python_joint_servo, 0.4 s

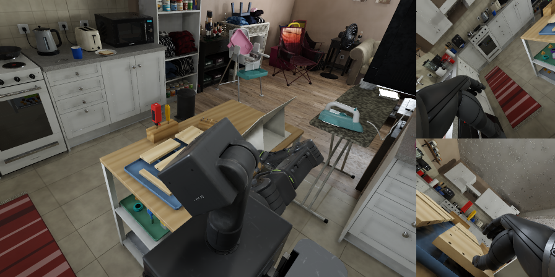R joints 45 92 -98 71 69 55 29, 435 -623 887, 76 5 -64, 64 4 77, 44, tips 12 11 104, 18 67 105, 3 68 105, -10 68 102, -23 70 92. L joints 43 114 -22 130 100 -64 32, 377 369 1120, 0 0 -100, -100 0 0, 81, tips 13 10 103, 18 -89 104, 3 -90 105, -11 -90 102, -24 -88 86. Torso joints 691. Base. Camera -91 236 1646, 53 -63 -57, -73 -68 7
right.servo_j([0.793, 1.607, -1.710, 1.245, 1.200, 0.952, 0.505])
right.gripper.move(0.044)
right.move_thumb(0.012, 0.011, 0.104)
right.move_index(0.018, 0.067, 0.105)
right.move_middle(0.003, 0.068, 0.105)
right.move_ring(-0.010, 0.068, 0.102)
right.move_little(-0.023, 0.070, 0.092)
left.servo_j([0.755, 1.983, -0.388, 2.262, 1.741, -1.110, 0.553])
left.gripper.move(0.081)
left.move_thumb(0.013, 0.010, 0.103)
left.move_index(0.018, -0.089, 0.104)
left.move_middle(0.003, -0.090, 0.105)
left.move_ring(-0.011, -0.090, 0.102)
left.move_little(-0.024, -0.088, 0.086)
torso.move(0.691)
base.move(0.000, 0.000, 0.000)

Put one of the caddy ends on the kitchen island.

right.servo_j([0.763, 1.476, -1.725, 1.101, 1.237, 0.993, 0.494])
